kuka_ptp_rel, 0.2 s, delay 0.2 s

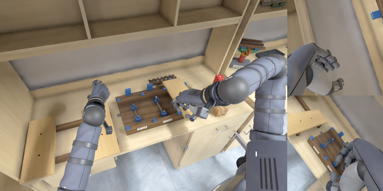R joints 146 35 -87 116 -70 95 -98, 360 -81 1135, 0 0 -100, 100 0 0, 10, tips 18 29 106, 18 65 108, 6 43 74, -10 40 66, -22 39 59. L joints 98 35 -75 86 66 -42 -40, 721 92 1096, 89 10 -44, -15 98 -9, 25, tips 15 -28 124, 21 -67 125, 4 -70 125, -13 -70 122, -27 -72 109. Torso joints 533. Base. Camera 194 279 1624, 50 -47 -72, -68 -73 1

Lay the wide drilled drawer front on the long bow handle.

R: PTP_REL {A1 0.03, A2 0.05, A3 0.02, A4 0.05, A5 0.03, A6 0.01, A7 0.02}
R: GRIP(10.0)
L: PTP_REL {A1 -0.84, A2 2.51, A3 0.89, A4 -0.74, A5 -7.17, A6 7.03, A7 -2.97}
L: GRIP(29.6)
